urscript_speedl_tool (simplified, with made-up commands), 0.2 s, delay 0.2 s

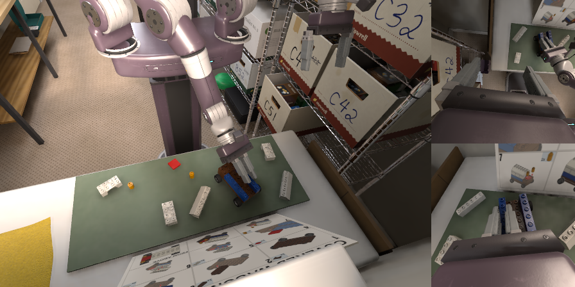R 130 578 329, 50 56 -66, -80 0 -60, 14. L 307 317 535, 10 91 -41, -98 1 -20, 94. Base. Camera 645, 4 79 62, 100 -5 0

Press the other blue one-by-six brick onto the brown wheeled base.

right: speedl(in_tool([0.006, -0.001, -0.001, 0.00, 0.02, 0.00]), a=5)
right: rq_move(254)
left: speedl(in_tool([0.000, 0.000, 0.000, 0.00, 0.00, 0.00]), a=5)
left: rq_move(0)
set_base([0.000, 0.000, 0.00])
